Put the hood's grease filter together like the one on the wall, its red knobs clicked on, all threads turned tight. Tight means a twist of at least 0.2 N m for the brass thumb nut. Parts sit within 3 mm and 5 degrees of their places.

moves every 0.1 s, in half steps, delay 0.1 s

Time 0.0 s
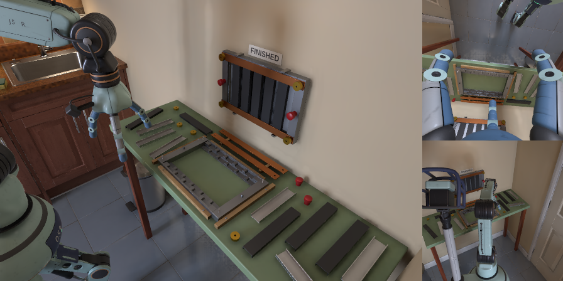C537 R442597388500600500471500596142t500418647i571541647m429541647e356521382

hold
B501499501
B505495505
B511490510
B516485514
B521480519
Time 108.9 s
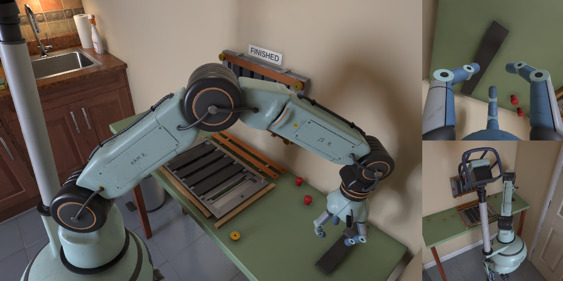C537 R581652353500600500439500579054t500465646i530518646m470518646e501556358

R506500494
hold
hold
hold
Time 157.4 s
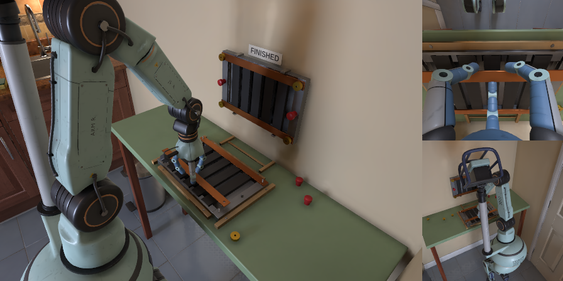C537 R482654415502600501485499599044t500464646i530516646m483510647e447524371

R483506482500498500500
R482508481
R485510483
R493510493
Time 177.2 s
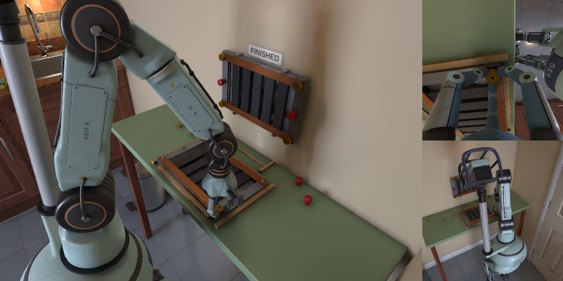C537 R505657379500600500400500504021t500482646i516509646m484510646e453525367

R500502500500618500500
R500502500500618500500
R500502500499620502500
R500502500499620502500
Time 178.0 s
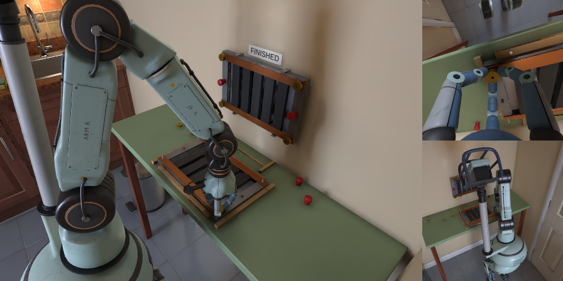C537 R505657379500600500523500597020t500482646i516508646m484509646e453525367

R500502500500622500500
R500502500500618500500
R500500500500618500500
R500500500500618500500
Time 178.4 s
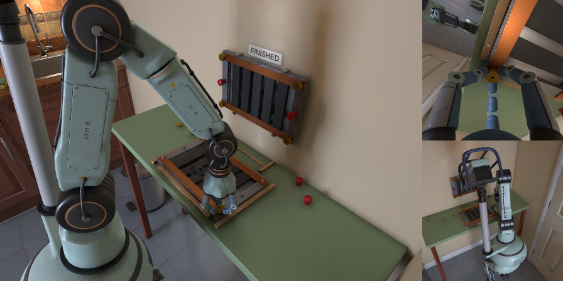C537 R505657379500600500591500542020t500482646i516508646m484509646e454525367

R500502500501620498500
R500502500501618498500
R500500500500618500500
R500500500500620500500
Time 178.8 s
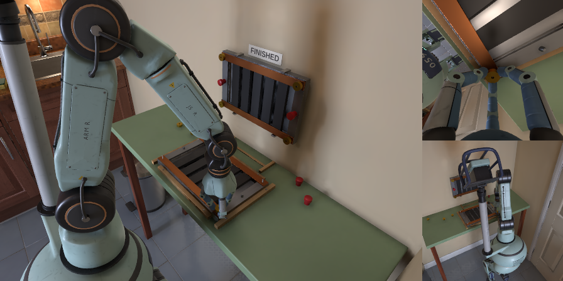C537 R504657379500600500584500445020t500482646i516508646m484509646e453525367

R500502500500620500500t500512494i483492491m514490492
R500500500500620500500
R502500501500618500500
R500502500500620500500
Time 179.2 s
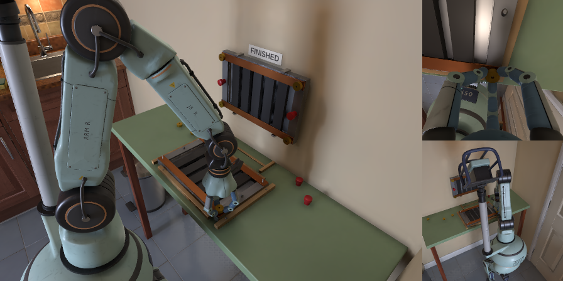C537 R504657379500600500521500402020t500482646i516509646m484509646e453525367

R501500498500620500500
R501500498500620500500
R500500500500618500500
R500500500500612500500i485491492
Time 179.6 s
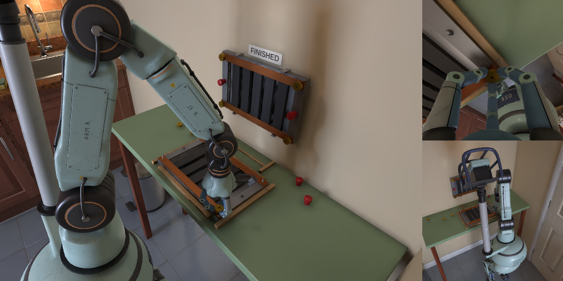C537 R505657379500600500428500431020t500482646i515509646m484509646e453525367

R500500500500570500500
hold
hold
hold
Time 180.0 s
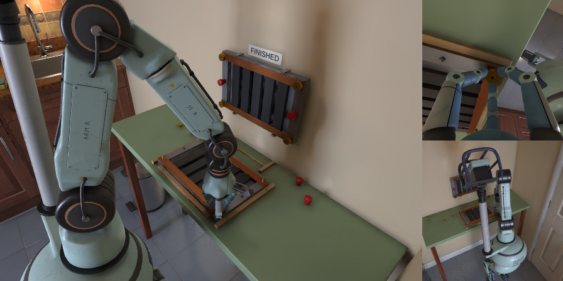C537 R504657379500600500410500456020t500482646i516509646m484509646e453525367

Rt500506497i492496496m508495496
R502498501498490499500t500499500i499500500m501500500
R502498501498448499500t500498500i502501500m498501500
R500498500500404500500t500497500i503501500m498501500
R500500500499386502500
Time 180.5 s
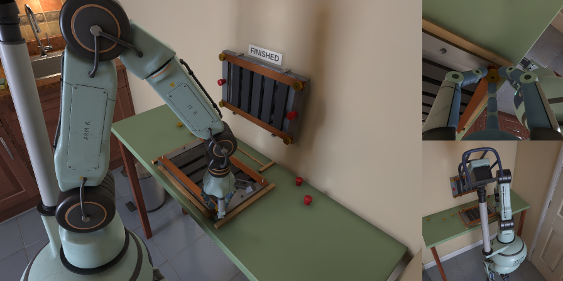C537 R505657379500600500425500434025t500480646i517511647m482510647e453525367

R500500500499382502500
R500500500502384501500
R500500500502382501500i501501500m499501500
R500500500500382500500
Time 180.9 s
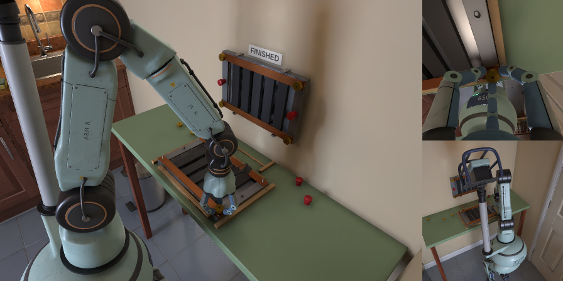C537 R505657379500600500504500400027t500478646i519510646m481510646e453525367

R500500500500380500500t500499500
R500500500500382500500
R500500500500382500500
R500500500500382500500
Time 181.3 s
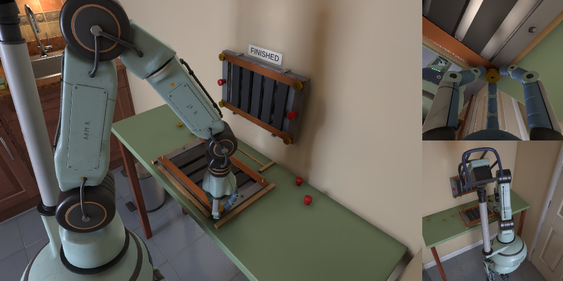C537 R505657379500600500580500441029t500478646i520511647m480511646e453525367

R500500500500382500500
R500500500500382500500
R500500500499382502500
R500500500499382502500
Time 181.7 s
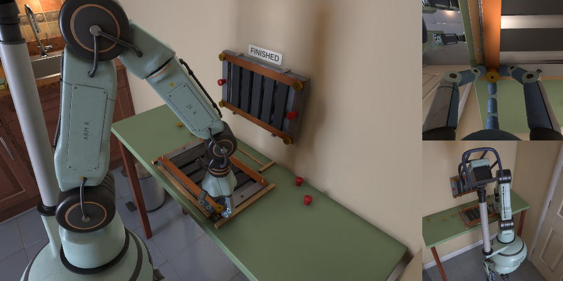C537 R505657379500600500593500535029t500477646i520511647m480511646e453525367

R500500500500382500500
R500500500500380500500
R500500500500382500500
R500500500499380502500
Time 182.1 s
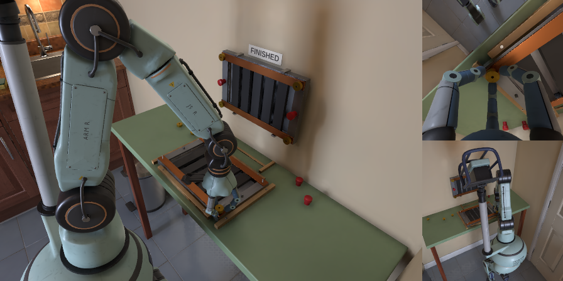C537 R505657379500600500541500591029t500477646i520511647m480511646e453525367

R500500500499382502500
R500500500500380500500
R500500500500382500500
R500500500500380500500
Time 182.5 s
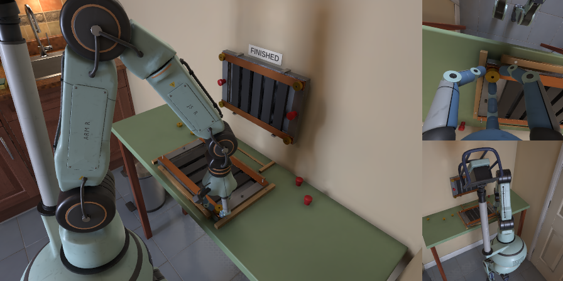C537 R505656379500600500446500584029t500477646i520511647m480511646e453525367

R500500500500380500500
R500500500500384500500
R500500500500390500500
R500500500500432500500
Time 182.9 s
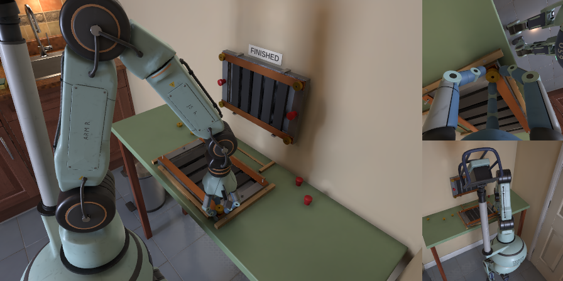C537 R505657379500600500401500513029t500477646i520511647m480511646e453525367

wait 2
R500500500500500500500
hold
Rt500504500i496498500m504498500
hold
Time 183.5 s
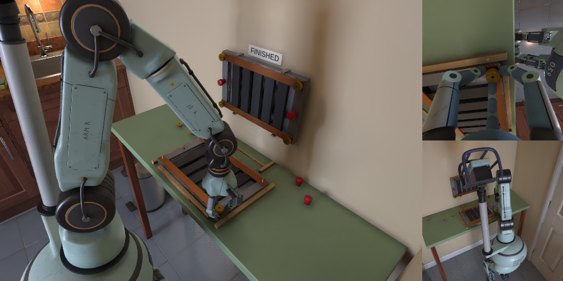C537 R505657379500600500400500501029t500477646i520511647m480511646e453525367

R500500500500502500500i496498500m504498500
Ri500500499m504498500
R500500500500510500500t500502499i495498498m504498498
R500502500500552500500t500507497i489494495m510495495
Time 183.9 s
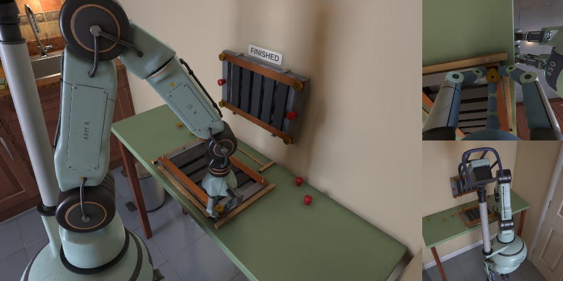C537 R505656379500600500400500503024t500480646i518510647m483509647e453525367

R501502498500594500500t500509496i487493494m511493494
R501500498500614500500t500509496i487493494m511493494
R500500500500616500500t500510496i486493493m512491493
R500500500500618500500t500511495i485492492m514490492
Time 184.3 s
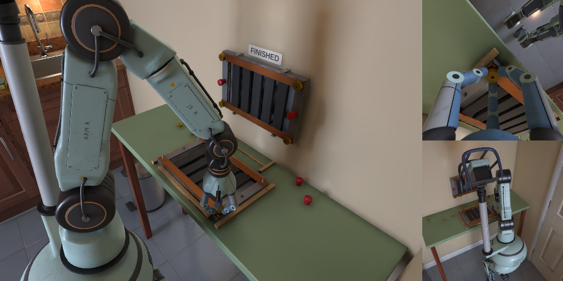C537 R505657379500600500425500566021t500482646i517509646m485510646e453525367

R500500500500620500500i484491491m515490491
R500500500500618500500
R500498500500620500500i484491492
R501498498500618500500
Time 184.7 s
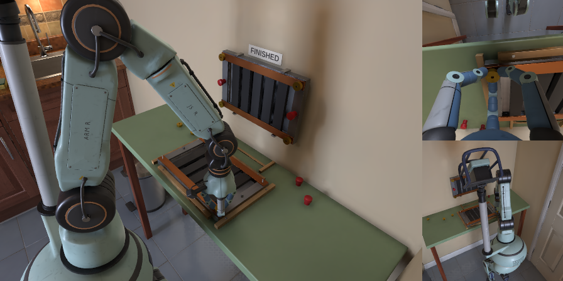C537 R505657379500600500516500599020t500482646i516509646m485509646e453525367

R500500500500618500500
R500500500500620500500m513489492
R500498500500618500500
R500498500500616500500
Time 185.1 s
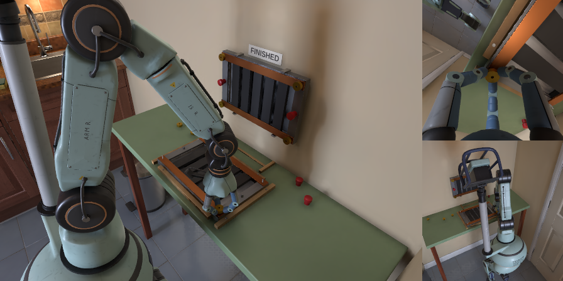C537 R505657379500600500581500559020t500482646i516509646m485509646e454525367

R500500500500616500500
R498498499500620500500
R498498499498620499500
R500500500498620499500
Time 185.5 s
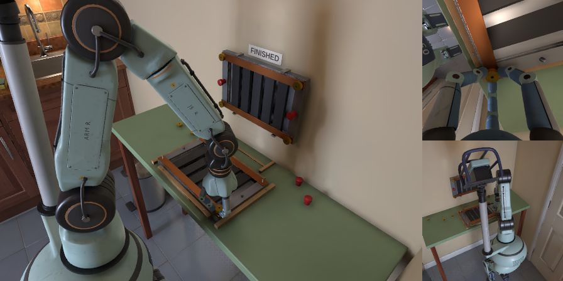C537 R505657379500600500597500475020t500482646i516509646m485509646e453525367

R500498500500620500500
R500498500501618498500
R500500500501620498500
R499498502500618500500
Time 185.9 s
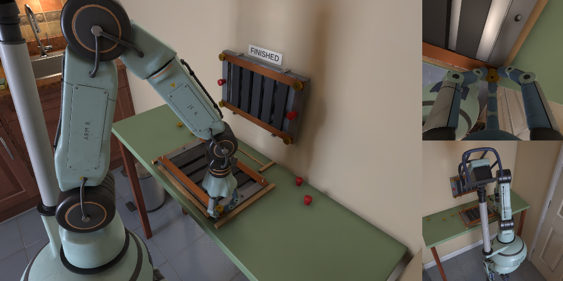C537 R505657379500600500531500405020t500482646i516509646m484509646e453525367

R499498502500620500500
R500500500500620500500
R500498500500620500500
R502498501500616500500
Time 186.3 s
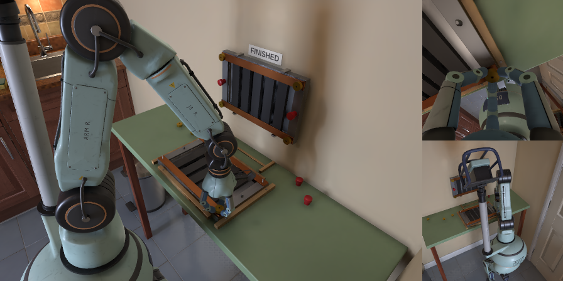C537 R504657379500600500454500411020t500482646i516509646m484509646e453525367

R502498501500608500500
R502498501500568500500
R502498501500524500500
hold
